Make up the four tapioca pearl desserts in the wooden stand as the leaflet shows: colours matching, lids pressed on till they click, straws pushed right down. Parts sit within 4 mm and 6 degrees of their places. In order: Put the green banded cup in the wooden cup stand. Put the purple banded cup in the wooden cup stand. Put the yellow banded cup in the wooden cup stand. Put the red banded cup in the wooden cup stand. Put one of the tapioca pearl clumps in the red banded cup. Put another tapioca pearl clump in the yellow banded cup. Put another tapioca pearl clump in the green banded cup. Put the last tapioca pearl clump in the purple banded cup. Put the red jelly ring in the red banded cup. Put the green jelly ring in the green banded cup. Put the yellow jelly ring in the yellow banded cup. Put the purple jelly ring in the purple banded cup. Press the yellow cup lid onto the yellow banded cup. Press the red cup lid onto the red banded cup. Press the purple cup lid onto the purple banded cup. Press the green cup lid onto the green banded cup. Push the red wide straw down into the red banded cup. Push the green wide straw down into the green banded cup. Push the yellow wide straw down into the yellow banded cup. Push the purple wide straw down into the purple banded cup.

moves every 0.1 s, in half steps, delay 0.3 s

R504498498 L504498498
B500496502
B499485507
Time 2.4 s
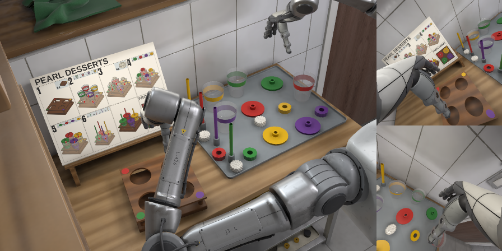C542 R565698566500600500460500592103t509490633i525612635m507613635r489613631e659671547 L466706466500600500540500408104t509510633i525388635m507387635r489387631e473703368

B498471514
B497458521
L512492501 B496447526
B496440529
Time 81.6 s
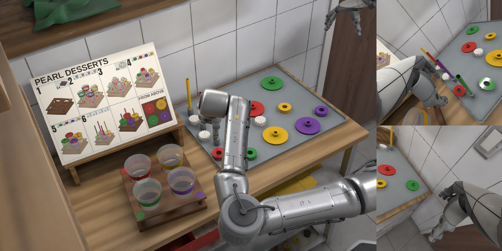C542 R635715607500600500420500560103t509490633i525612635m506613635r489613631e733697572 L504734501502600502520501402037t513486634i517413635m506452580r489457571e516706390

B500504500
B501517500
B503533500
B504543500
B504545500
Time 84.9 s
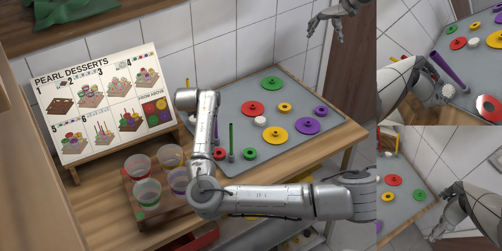C542 R616715596500600500420500560103t509490633i525612635m506613635r489613631e713697561 L496759531501600499472500404037t513486634i517413635m506452580r489457571e498728422

hold
L500498497
hold
hold
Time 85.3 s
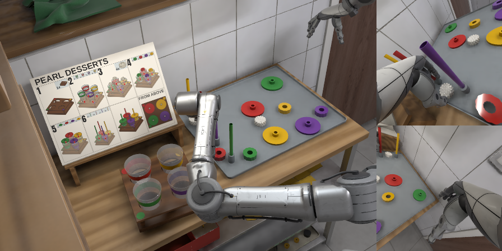C542 R616715596500600500420500560103t509490633i525612635m506613635r489613631e713697561 L496762531500600500472500404037t513486634i517413635m506452580r489457571e498729422

hold
L500498497
hold
hold
hold
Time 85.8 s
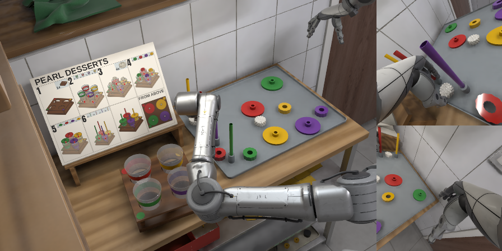C542 R616715596500600500420500560103t509490633i525612635m506613635r489613631e713697561 L496762531500600500472500404037t513486634i517413635m506452580r489457571e498729422

L500516497
L500532497
L500534497
L498520499
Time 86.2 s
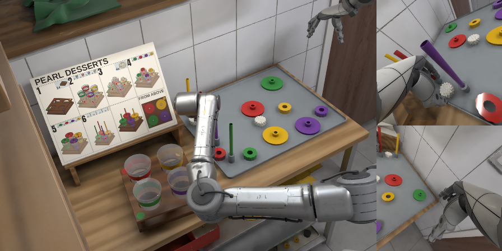C542 R616715596500600500420500560103t509490633i525612635m506613635r489613631e713697561 L496763531500600500472500404037t513486634i517413635m506452580r489457571e498729422

L501510498
hold
hold
L501498498
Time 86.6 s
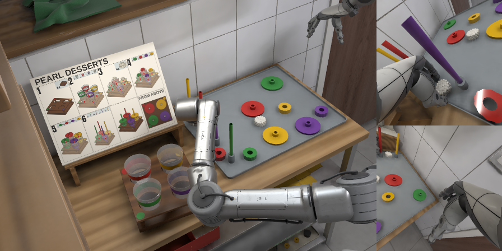C542 R616715596500600500420500560103t509490633i525612635m506613635r489613631e713697561 L495768531500600500472500404037t513486634i517413635m506452580r489457571e498732421

hold
hold
L503498500
hold
L504498498
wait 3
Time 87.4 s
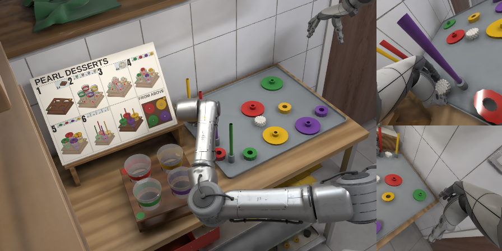C542 R616715596500600500420500560103t509490633i525612635m506613635r489613631e713697561 L496769531500600500472500404037t513486634i517413635m506452580r489457571e498732421

hold
Lt501496500i500504500
Lt501494500i500505500
hold
Li499504500
Lt500498500i499504500
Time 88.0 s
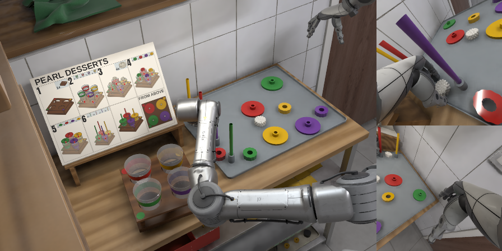C542 R616715596500600500420500560103t509490633i525612635m506613635r489613631e713697561 L496769531500600500472500404032t513482634i517416635m506452580r489457571e498732421

Li500504500
Lt500501500i500505500
Lt500497500i501503500m500500499r500500499
L501492498t500496500m500500497r500500497
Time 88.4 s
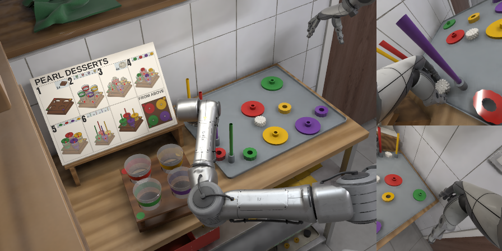C542 R616715596500600500420500560103t509490633i525612635m506613635r489613631e713697561 L496769531500600500472500404027t514480634i516420635m506453580r489457571e498732421

L501482498t500494499i500504499m500500496
L499456494r500500497
L497426488500496500500m500500497r500499497
L489410477500490500500
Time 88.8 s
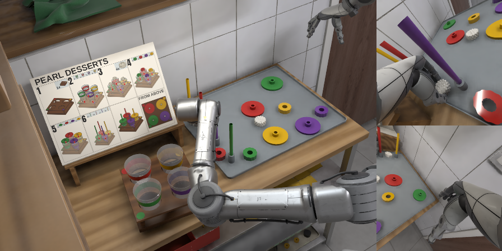C542 R616715596500600500420500560103t509490633i525612635m506613635r489613631e713697561 L496766531500600500472500404026t514479634i516421635m507453577r489457569e498731421

L483414465500488500500m500500498
L475422449500486500500
L467432431500484500500e488456442
L459440418500480500500
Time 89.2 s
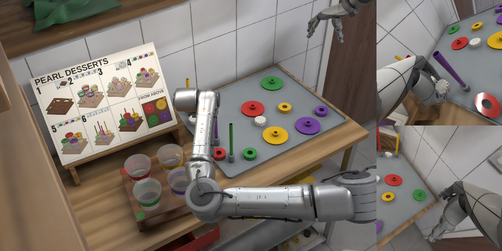C542 R616715596500600500420500560103t509490633i525612635m506613635r489613631e713697561 L493749525500600500479500402026t514479634i516421635m507453574r489456566e496724418

L455450410500478500500
L451460404500478500500
L448468402498478499500
L441474407498476499500
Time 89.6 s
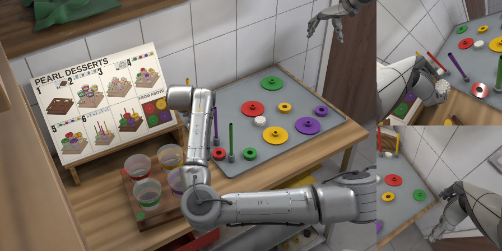C542 R616715596500600500420500560103t509490633i525612635m506613635r489613631e713697561 L485738511500600501492501400026t514479634i516421635m507453574r489456566e494715402

L438480415498476499500
L447490434498482499500
L465502460500490500500
L483514480499494502500
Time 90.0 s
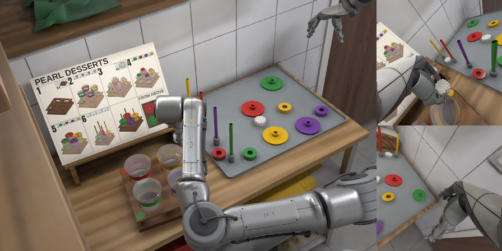C542 R616715596500600500420500560103t509490633i525612635m506613635r489613631e713697561 L471733490500600501510501401026t514479634i516421635m507453574r489456566e496707385

L494522491
L500526497
L501526498
L502520497
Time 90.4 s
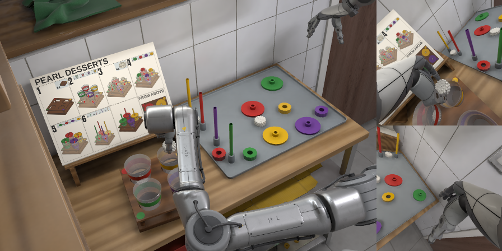C542 R616715596500600500420500560103t509490633i525612635m506613635r489613631e713697561 L467736486500600500514500401026t514479634i516421635m507453574r489456566e497706380

L504510498
L503504500
hold
hold
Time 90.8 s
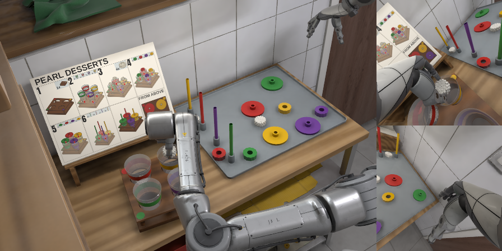C542 R616715596500600500420500560103t509490633i525612635m506613635r489613631e713697561 L467740486500600500514500401026t514479634i516421635m507453574r489456566e497708379

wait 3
L506498499
hold
hold
L501496498
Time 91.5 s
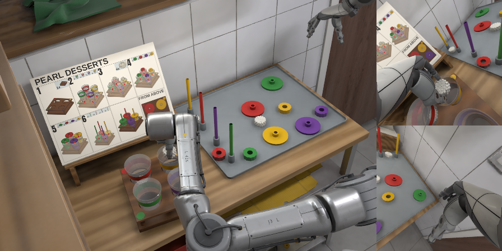C542 R616715596500600500420500560103t509490633i525612635m506613635r489613631e713697561 L467741486500600500514500401026t514479634i516421635m507453574r489456566e497708379

hold
L501498498
L502504497
L502512497
L502512497
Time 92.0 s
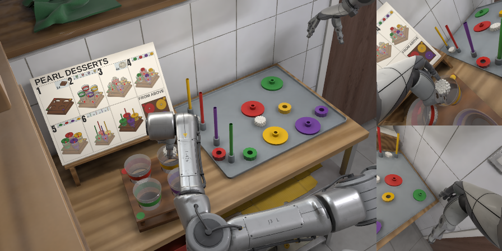C542 R616715596500600500420500560103t509490633i525612635m506613635r489613631e713697561 L467741486500600500514500401026t514479634i516421635m507453574r489456566e497708379

L501510498
hold
hold
hold
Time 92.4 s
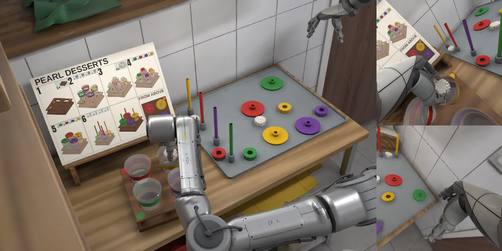C542 R616715596500600500420500560103t509490633i525612635m506613635r489613631e713697561 L467744485500600500514500401026t514479634i516421635m507453574r489456566e497709378

Lt499505500i499497500
hold
Lt499505500i499497500
Lt499505500i500497500
hold
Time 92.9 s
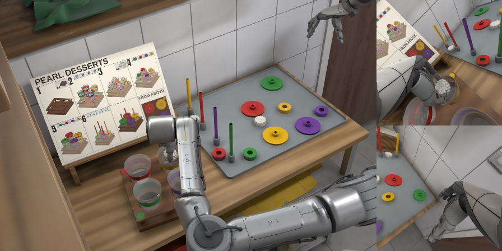C542 R616715596500600500420500560103t509490633i525612635m506613635r489613631e713697561 L467744485500600500514500401030t513482634i515419635m507453574r489456566e497709378

Lt499505500
Lt499505500i501497500
Lt499506500
hold
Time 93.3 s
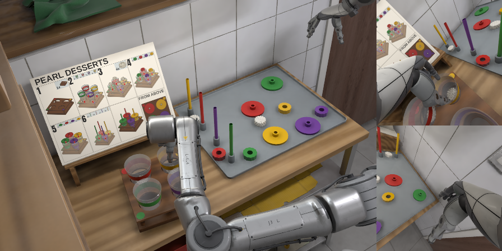C542 R616715596500600500420500560103t509490633i525612635m506613635r489613631e713697561 L467743485500600500514500401031t513483634i515419635m507453574r489456566e497709378

Lt499506500i500497500
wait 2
L502496497t501496501i500501501m500500507r500501505
L502490497t501495501
L503466500
